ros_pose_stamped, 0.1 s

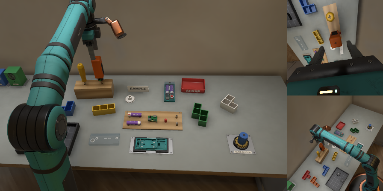R 213 631 261, 0 0 -100, 16 99 0, 72. Base. Camera 308 -332 846, 9 73 -68, 98 -17 -5
pose: {position: {x: 0.2132, y: 0.6308, z: 0.2607}, orientation: {x: 0.082, y: 0.997, z: 0.001, w: 0.001}}
gripper: {position: 0.0717}
base: {forward: 0.0000, left: 0.0000, turn_left: 0.000}

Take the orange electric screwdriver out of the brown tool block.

pose: {position: {x: 0.2140, y: 0.6309, z: 0.2274}, orientation: {x: 0.079, y: 0.997, z: 0.000, w: 0.000}}
base: {forward: 0.0001, left: 0.0002, turn_left: 0.000}
